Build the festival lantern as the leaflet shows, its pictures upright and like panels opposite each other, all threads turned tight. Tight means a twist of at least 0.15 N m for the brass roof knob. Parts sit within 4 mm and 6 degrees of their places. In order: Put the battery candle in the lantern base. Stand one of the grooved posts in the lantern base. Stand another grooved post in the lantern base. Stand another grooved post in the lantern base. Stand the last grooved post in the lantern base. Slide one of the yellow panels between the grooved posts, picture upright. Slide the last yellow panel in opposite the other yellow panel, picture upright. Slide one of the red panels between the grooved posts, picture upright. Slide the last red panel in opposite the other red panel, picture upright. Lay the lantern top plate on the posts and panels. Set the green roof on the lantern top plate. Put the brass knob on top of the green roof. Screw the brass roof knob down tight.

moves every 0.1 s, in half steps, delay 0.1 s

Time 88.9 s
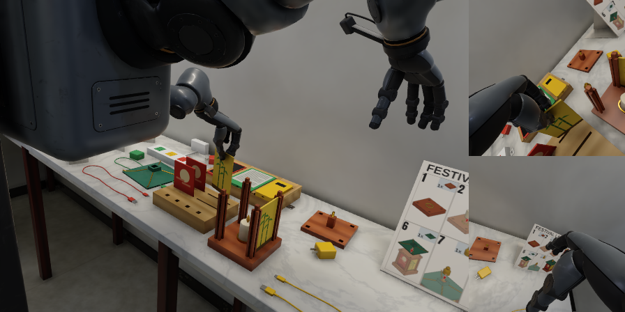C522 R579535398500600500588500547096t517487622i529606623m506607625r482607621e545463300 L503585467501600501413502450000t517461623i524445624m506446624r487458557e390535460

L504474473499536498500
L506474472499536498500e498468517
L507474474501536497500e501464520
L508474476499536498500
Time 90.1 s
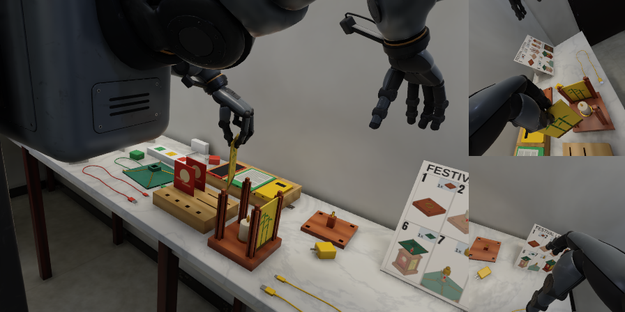C522 R579535398500600500588500547096t517487622i529606623m506607625r482607621e545463300 L508568449505600500405505532000t517461623i524445624m506446624r487458557e395515469

L507476474499538498500
L508476471499536498500
L507480469499534498500
L506490477500528500500
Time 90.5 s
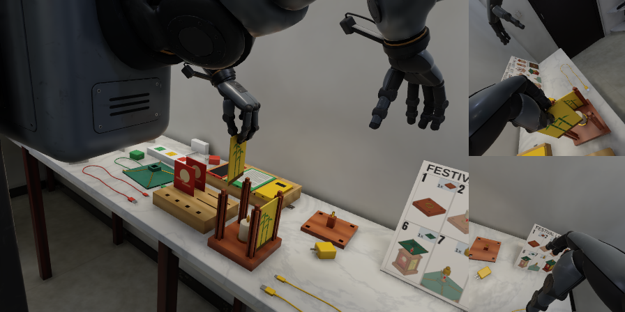C522 R579535398500600500588500547096t517487622i529606623m506607625r482607621e545463300 L510563442506600498418506557000t517461623i524445624m506446624r487458557e401513470

L504498487500520500500
L501502493
L499502498498502501500
hold
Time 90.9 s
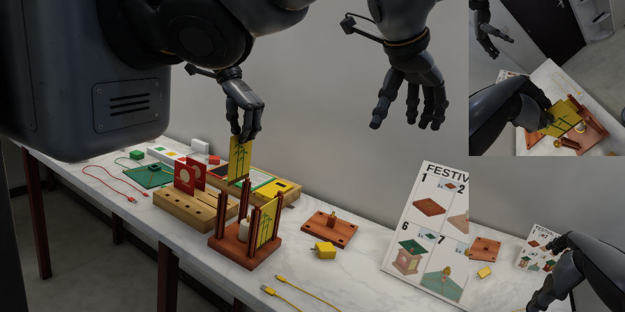C522 R579535398500600500588500547096t517487622i529606623m506607625r482607621e545463300 L511563440506600497425506566000t517461623i524445624m506446624r487458557e404514470

hold
L499498498502498504500
L500498496503496505500
hold
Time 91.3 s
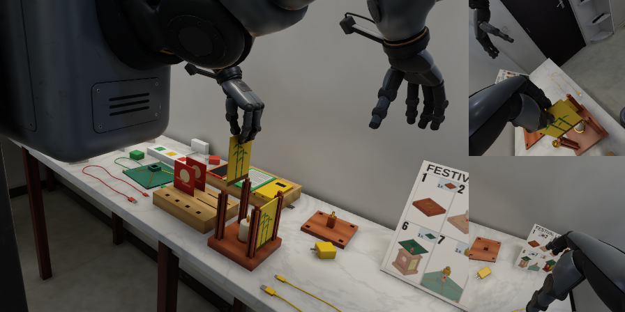C522 R579535398500600500588500547096t517487622i529606623m506607625r482607621e545463300 L510563440504600497425505566000t517461623i524445624m506446624r487458557e404513470

L501502497501498502500
L500508500
L498516501
L498518501
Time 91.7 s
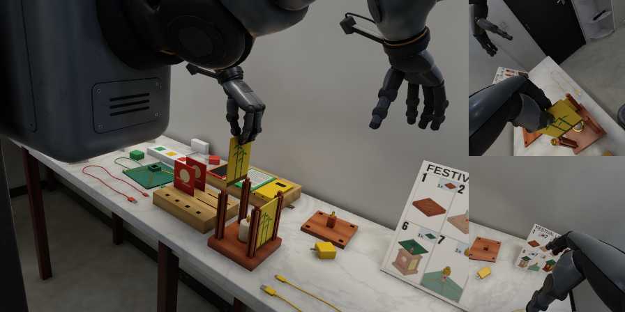C522 R579535398500600500588500547096t517487622i529606623m506607625r482607621e545463300 L511564439503600498424503565000t517461623i524445624m506446624r487458557e405514470

L500518500
L499518498
L499516498t503485494i499508496m500507497r500499499
L500510500
